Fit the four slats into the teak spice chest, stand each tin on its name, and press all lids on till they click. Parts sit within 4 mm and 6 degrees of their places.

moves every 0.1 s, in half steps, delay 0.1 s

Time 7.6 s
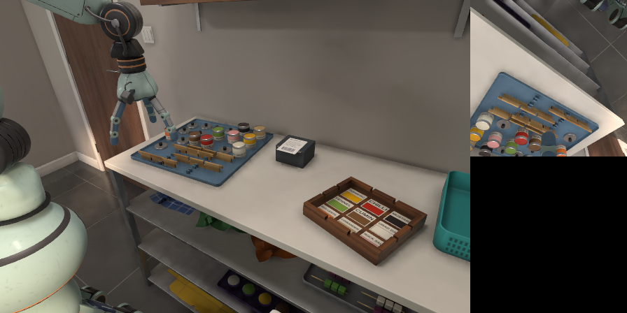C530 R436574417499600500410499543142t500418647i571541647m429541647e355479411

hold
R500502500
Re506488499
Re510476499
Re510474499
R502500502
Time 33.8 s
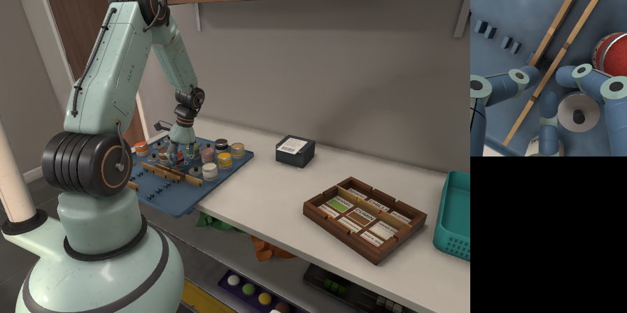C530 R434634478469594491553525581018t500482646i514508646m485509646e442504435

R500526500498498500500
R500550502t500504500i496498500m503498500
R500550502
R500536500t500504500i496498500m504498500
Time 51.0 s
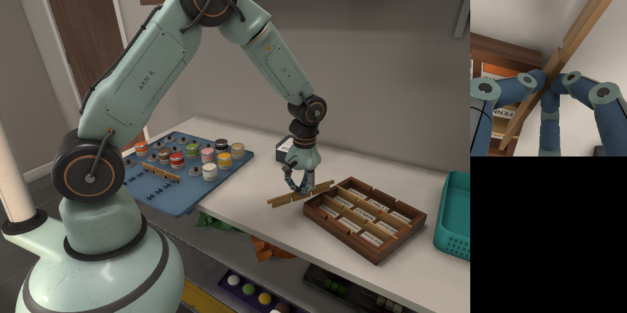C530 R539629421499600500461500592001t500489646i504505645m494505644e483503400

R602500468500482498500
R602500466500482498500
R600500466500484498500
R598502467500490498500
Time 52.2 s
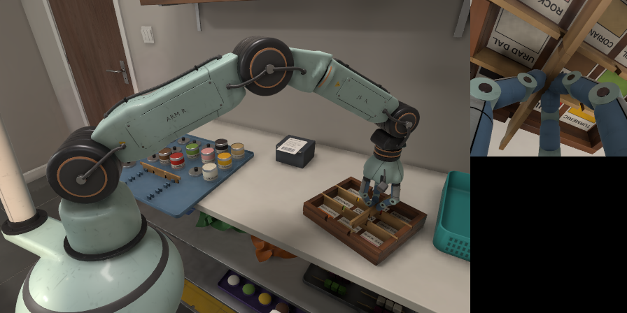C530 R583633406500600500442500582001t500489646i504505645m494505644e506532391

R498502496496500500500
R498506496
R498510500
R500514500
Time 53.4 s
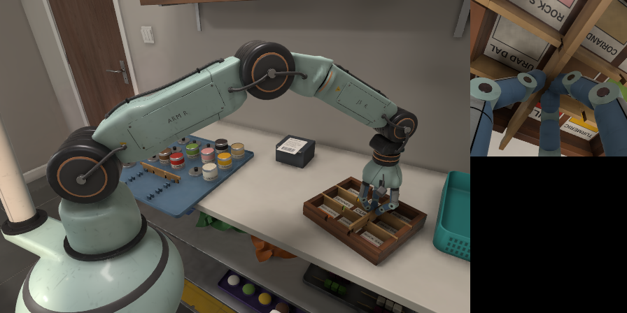C530 R583636405499600498442501582001t500489646i504505645m494505644e507534392

R502504502
R500502502
R496502502
R496502500
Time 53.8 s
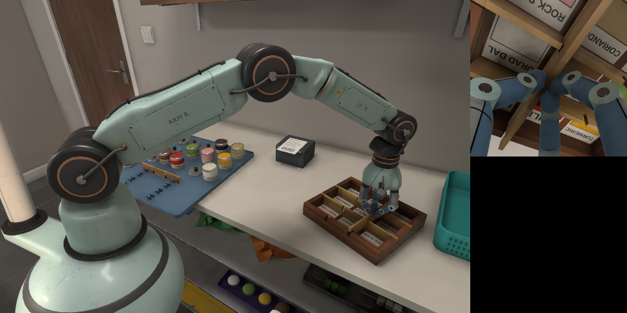C530 R583638405499600498442501582001t500489646i504505645m494505644e508535392

R498502496
R501502494
R504502496
R502504500
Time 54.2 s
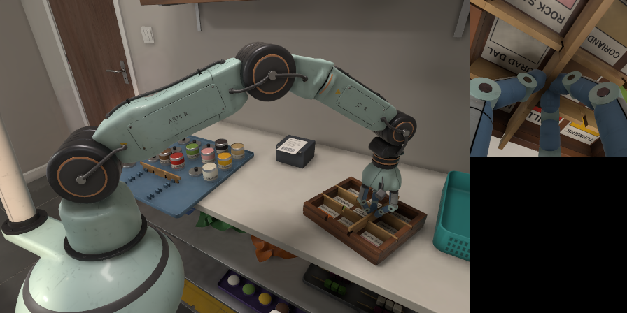C530 R583638405499600498442501582001t500489646i504505645m494505644e507535392

R498504502
R498504504
hold
R500502500
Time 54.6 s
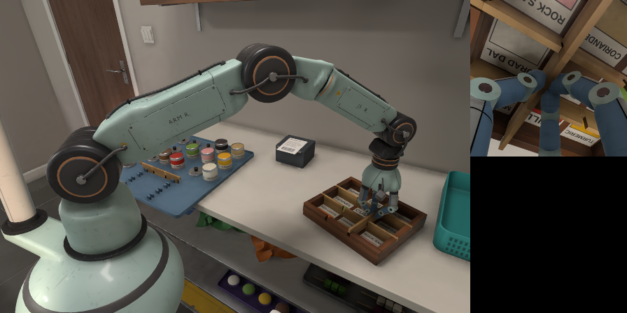C530 R583639405499600498442501582001t500489646i504505645m494505644e508536392

R502502496
R502504496
R500506500
hold
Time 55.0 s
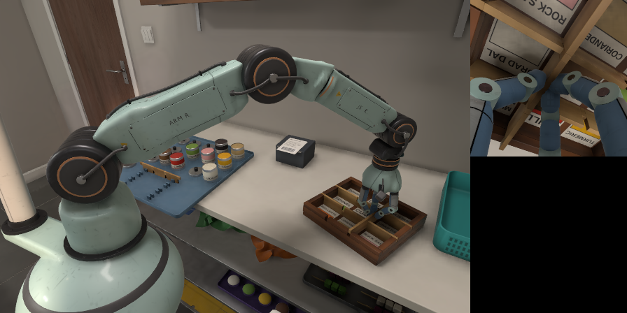C530 R583639405499600498442501582001t500489645i504505645m494505644e508536392

hold
hold
R500506500
R500510500500498500500t500521488i477484480m522486482
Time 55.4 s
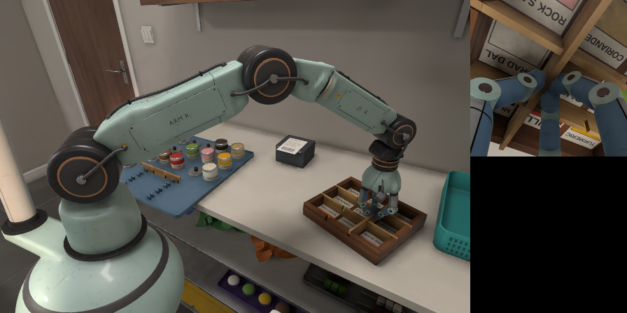C530 R583640405499600498442501582001t500489646i504505645m494505644e508537392

R500510500t500507496i491494494m508495495
R500506500t500499500i501500500m499500500
Rt500497500i503502500m497502500
Rt500496500i504502500m496502500
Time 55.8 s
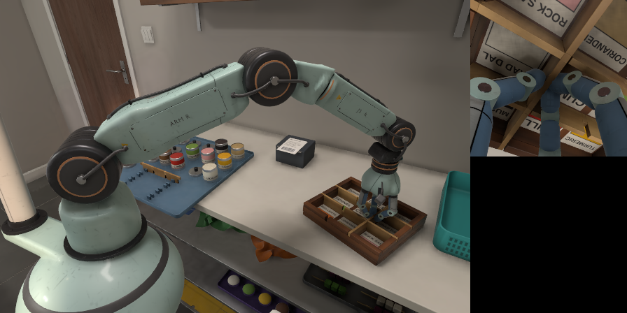C530 R583642405499600498442501581003t500488646i505506646m494506644e508538392

Rt500494500i508503500m495502501
Ri509503501m494502502
R498494500t500498500i507502501
R489472505i506501501
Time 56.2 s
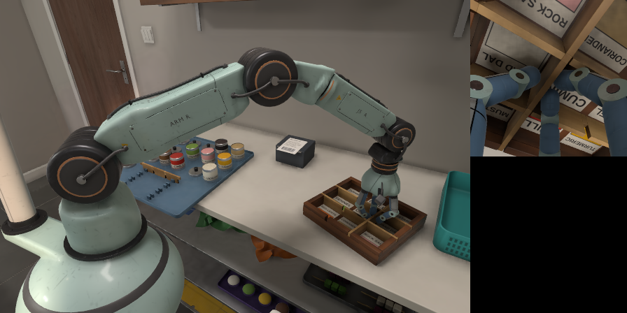C530 R583642405499600498442501581015t500482646i511508645m488508645e508538392

R477452512m498500501
R447454525500504500500i502500501
R418470540500508500500i500500501
R405482545500514500500i499500500
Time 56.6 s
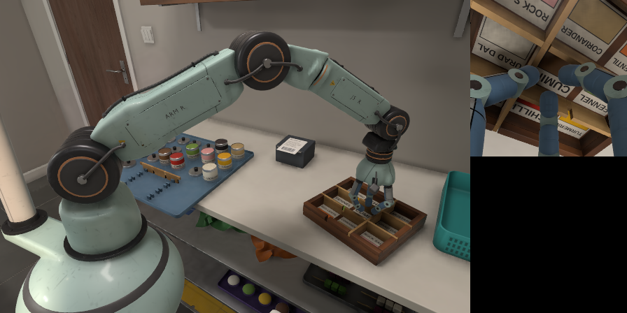C530 R577634408499600498443501582020t500482646i517509646m485509646e504528393

R403488547502518500500
R403494547502522502500
R403496547500524502500
R403498545500524502500
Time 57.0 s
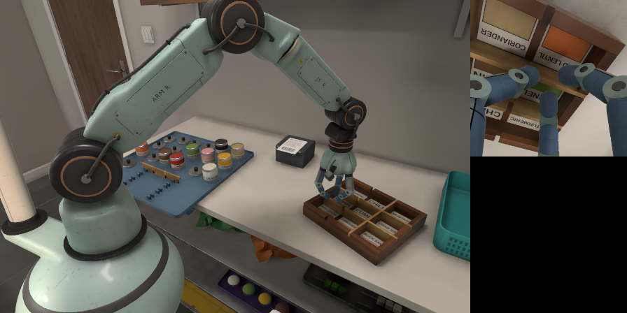C530 R556631418500600499454501589020t500482646i516509646m485509647e492513399

R403498545500522500500
R403498547500522500500
R403500547502524502500
R403500547502524502500
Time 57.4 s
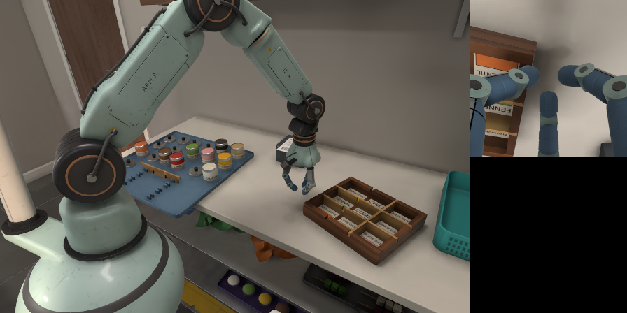C530 R534631428500600498470502595020t500482646i516509646m485509647e481504404

R403500545500522502500
R403500547500522500500
R403500547502524500500
R403500547502524502500
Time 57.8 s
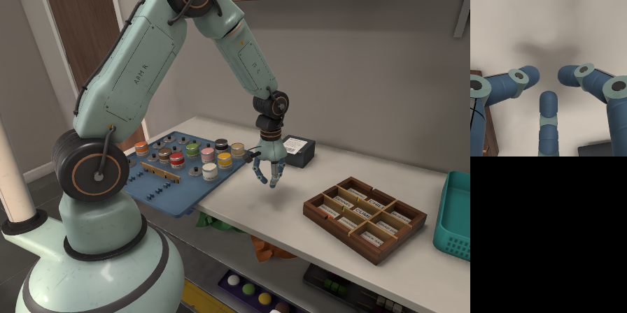C530 R513631438500600498488502599020t500482646i516509646m485509647e470498409

R405500545502524502500
R403500547502524502500
R403500547500524502500
R403500547500522500500
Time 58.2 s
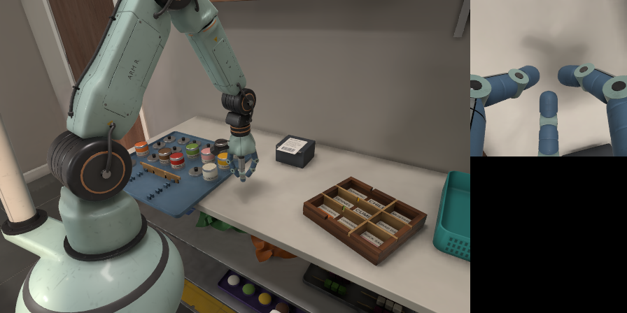C530 R492631448500600499506501600020t500482646i516509646m485509647e459495414

R403500547502524500500
R403500545502524502500
R403500547502524502500
R403500547502524502500
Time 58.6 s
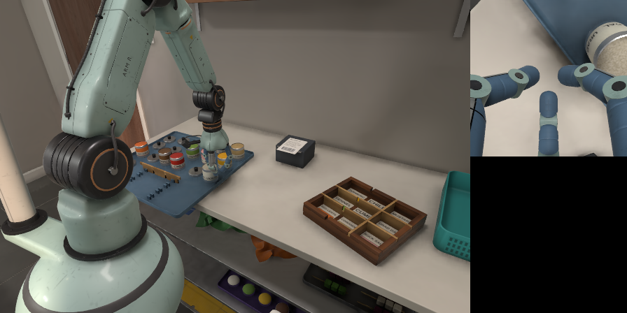C530 R470631458500600499524501597020t500482646i516509646m485509647e449493419

R403500545500522502500
R401502546500524502500
R403502547502524502500
R403502547502522502500
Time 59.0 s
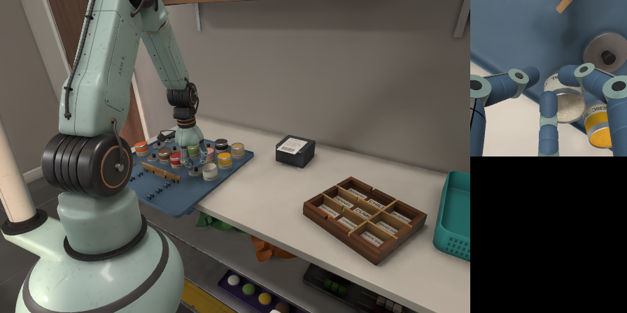C530 R449631468500600499540501591020t500482646i516509646m485509647e438494424

R405502547502520500500
R407504545502518500500
R411506541500512502500
R426508535500506502500
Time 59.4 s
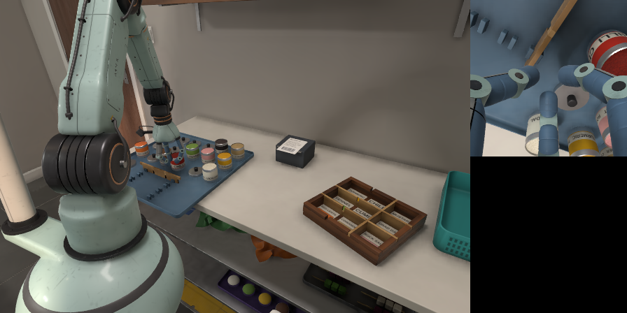C530 R428631478501600500554500584020t500482646i516509646m485509647e428496429

R447510525
R473506513
R492502503
hold
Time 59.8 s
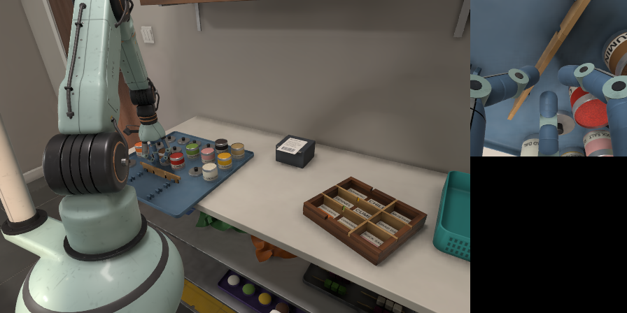C530 R415633484501600499556500583020t500482646i516509646m485509647e422500433

hold
R502526500
R502550500t500504500i496498500m504497500
R502552500500500502500
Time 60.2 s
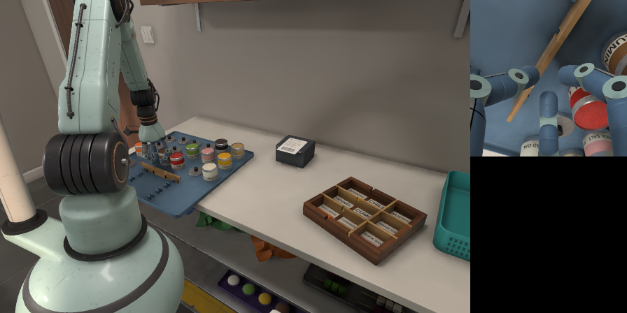C530 R415635484500600500556500583020t500482646i516509646m485509647e422501434

R500538502i496497500m505497500
R500520500t500504501i496497500m505498500
Ri496497500m505498500
Rt500499500i496497500m501499500
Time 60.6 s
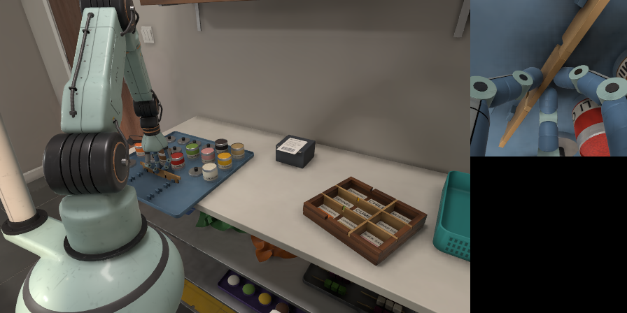C530 R416644484499600499556501583010t500486647i512507647m490506647e422506439

Ri495497499
R500496500i495497499
R500476500t500502499i499499499m502499499
R506454497t500513494i487492491m515491491
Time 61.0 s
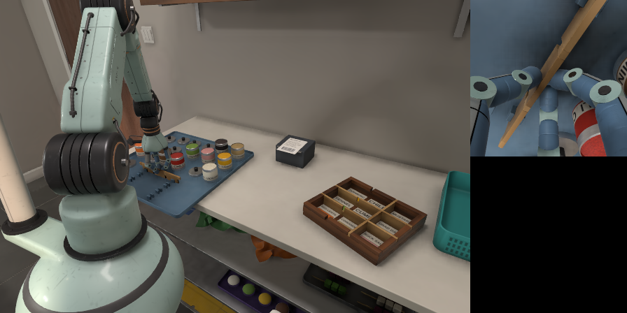C530 R416643484499600500556501583007t500484647i507505647m491505647e422506439

R534444485500498500500t500523487i476485479m527484479
R567446472500494500500t500529481i468481469m532481469
R588460464500488500500i469482471
R596474461500482498500t500527482i470482471m530482471
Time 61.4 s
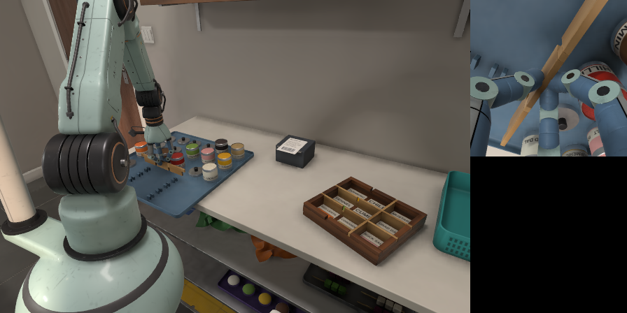C530 R423632481499600500555500584001t500487646i505503645m495504645e426498431

R598484459498478498500
R600490460498476498500
R602494460500474498500
R603496458500474498500
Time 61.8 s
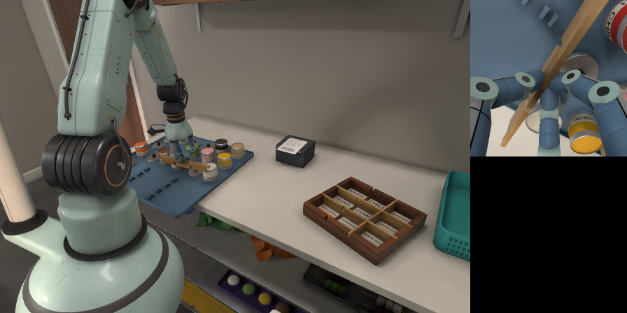C530 R444628472499600500541500591000t500488645i505504645m495504645e436493424

R600498460498474498500
R600498460498474498500
R602500460498474498500
R602500460500474498500
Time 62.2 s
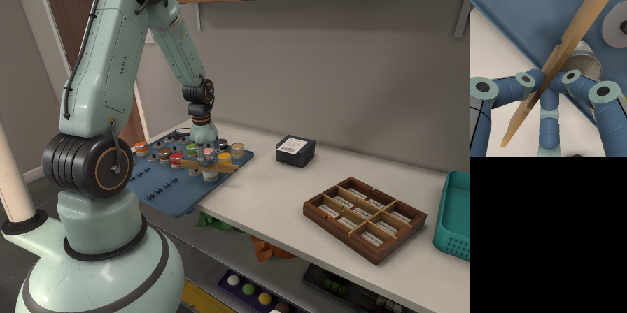C530 R467627463499600500522500598000t500488645i505504645m495504645e446492419

R602500460500474500500
R601500458498474498500
R602502460498474498500
R602502460498474498500
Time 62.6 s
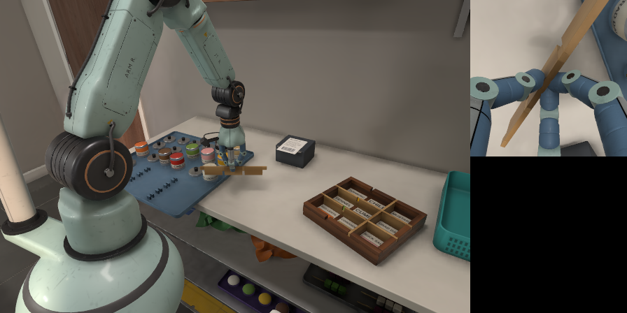C530 R489627454499600500502500600000t500488645i505504645m495504645e457494415

R600500460500474498500
R601500458500474498500
R601500458498476498500
R600500460498476498500
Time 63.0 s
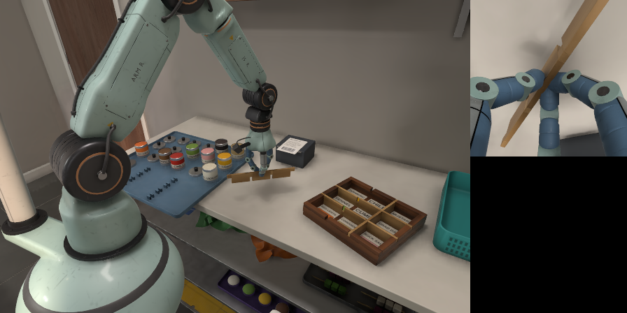C530 R511627445499600500483499599000t500488645i505504645m495504645e468498411

R602500460500474498500
R602500460500474498500
R601502458498474500500
R598502459498474500500
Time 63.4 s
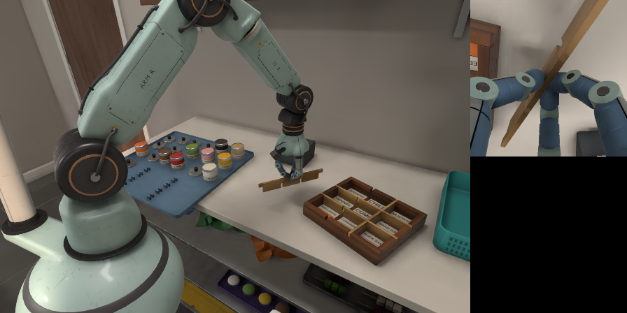C530 R534628436499600500464499593000t500488645i505504645m495504645e479504407

R600504460500476498500
R600506460500478498500
R598508459500482498500
R592512463500488498500
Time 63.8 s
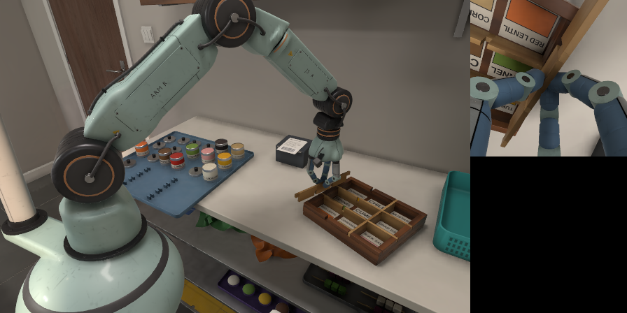C530 R556628427499600500448499585000t500488645i505504645m495504645e491514403

R569518471500494498500
R546520480
R523512492
R506504499
